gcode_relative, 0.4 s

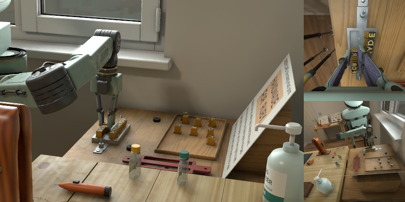R 516 57 44, 0 0 -100, 98 -22 0, 18. Base. Camera 634 -1395 585, 1 95 -31, 100 0 4

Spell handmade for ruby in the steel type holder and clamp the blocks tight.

G91 G1 X-0.6 Y0.1 Z-0.3 A-0.3 B0.2 C0.0 S32.6
